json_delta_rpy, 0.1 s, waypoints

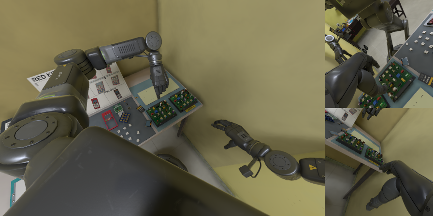R 330 -148 905, 19 23 -95, 63 72 30, 96, tips 15 -12 123, 21 106 124, 4 106 125, -13 107 122, -28 104 102. L 382 220 988, 0 1 -100, 75 66 1, 36, tips 15 -12 124, 15 -82 126, 6 -43 74, -10 -40 66, -21 -39 60. Base. Head 26 57. Camera 59 31 1424, 48 24 -85, 44 -90 0

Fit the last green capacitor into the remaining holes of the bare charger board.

{"right": {"position": {"x": 0.3, "y": -0.8, "z": -0.3}, "rotation": {"roll": -0.6, "pitch": 0.1, "yaw": -0.4}, "ring": {"ring_x": 0.0, "ring_y": -0.1, "ring_z": 0.0}}, "left": {"position": {"x": -21.0, "y": 47.3, "z": 2.7}, "rotation": {"roll": -0.2, "pitch": 0.1, "yaw": 23.8}, "thumb": {"thumb_x": 0.1, "thumb_y": 0.0, "thumb_z": 0.0}, "index": {"index_x": 0.0, "index_y": -0.2, "index_z": 0.0}, "middle": {"middle_x": 0.0, "middle_y": 0.0, "middle_z": 0.1}, "ring": {"ring_x": -0.1, "ring_y": -0.2, "ring_z": 0.0}, "little": {"little_x": 0.3, "little_y": 0.0, "little_z": 0.0}}, "head": {"pan": -0.2, "tilt": -0.1}}
